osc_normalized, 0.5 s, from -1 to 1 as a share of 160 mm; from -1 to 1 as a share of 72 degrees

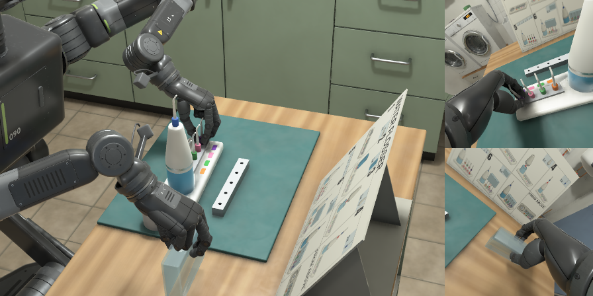R 603 -179 107, 0 0 -100, 98 19 0, 28, tips 16 24 124, 24 67 126, 7 67 125, -10 43 56, -22 42 51. L 438 178 57, 16 -14 -98, -94 -33 -10, 4, tips 14 -38 125, 24 -55 125, 6 -59 126, -10 -42 57, -22 -42 52. Base. Camera 1083 -901 954, -39 70 -60, 89 45 -4

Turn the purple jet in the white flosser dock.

[0.000, -0.002, 0.000, 0.000, 0.000, 0.000, 0.73, 0.000, 0.000, 0.000, 0.000, 0.000, 0.000, 0.000, 0.000, 0.000, 0.000, 0.000, 0.000, 0.000, 0.000, 0.000, 0.001, -0.008, 0.001, 0.002, 0.003, 0.272, 1.00, 0.000, 0.000, 0.000, 0.000, 0.000, 0.000, 0.000, 0.000, 0.000, 0.000, 0.000, 0.000, 0.000, 0.000, 0.000, 0.000, 0.000, 0.000]
